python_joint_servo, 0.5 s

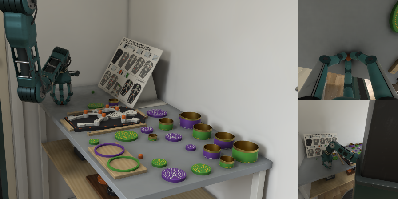R joints -82 4 113 17 -81 155, 98 375 16, 0 0 -100, 34 -94 0, 12, tips 0 -14 153, 13 7 153, -13 8 152. Torso joints 641. Base. Camera 658 -1321 593, -9 95 -30, 99 10 4
arm.servo_j([-1.439, 0.077, 1.968, 0.300, -1.409, 2.714])
arm.gripper.move(0.012)
arm.move_thumb(0.000, -0.014, 0.153)
arm.move_index(0.013, 0.007, 0.153)
arm.move_middle(-0.013, 0.008, 0.152)
torso.move(0.641)
base.move(0.000, 0.000, 0.000)

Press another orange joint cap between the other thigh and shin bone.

arm.servo_j([-1.437, 0.084, 1.992, 0.299, -1.441, 2.721])
arm.gripper.move(0.000)
arm.move_thumb(0.000, 0.004, 0.142)
arm.move_index(-0.010, -0.006, 0.136)
arm.move_middle(0.010, -0.006, 0.136)
